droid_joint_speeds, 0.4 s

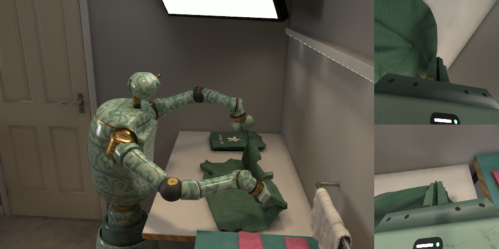R joints 78 36 -68 71 53 -45 -134, 773 -251 916, 83 14 -55, 18 -98 1, 7. L joints 116 35 -101 86 111 -94 7, 640 213 1009, 37 7 -92, 88 28 38, 3. Torso joints 257. Base. Camera 575 -1563 1708, -14 93 -33, 99 14 -1

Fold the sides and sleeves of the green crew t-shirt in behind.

[-0.31, 0.22, 0.18, 0.47, -0.63, 0.12, 0.44, 0.96, 0.08, 0.18, -0.07, 0.59, -0.07, -0.02, 0.43, 1.00, 0.000, 0.000, 0.000, 0.000]
